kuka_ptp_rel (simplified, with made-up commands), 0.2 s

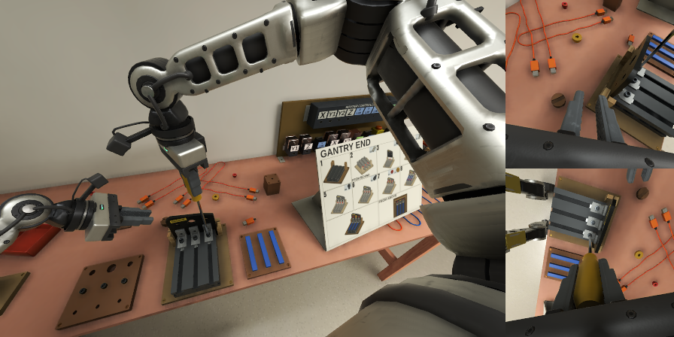R joints 121 14 -115 95 -59 73 141, 413 -18 266, -2 1 -100, 95 32 -2, 25. L joints 49 48 -57 93 -83 59 129, 488 126 131, 15 -70 -70, -98 -20 -1, 18. Torso joints 476. Base. Camera 118 -35 538, 70 -31 -64, -41 -91 0

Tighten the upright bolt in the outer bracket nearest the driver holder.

R: PTP_REL {A1 -1.17, A2 0.65, A3 1.93, A4 -0.03, A5 -1.41, A6 1.60, A7 -10.98}
R: GRIP(15.5)
L: PTP_REL {A1 0.02, A2 -0.07, A3 -0.01, A4 -0.11, A5 0.01, A6 0.03, A7 -0.04}
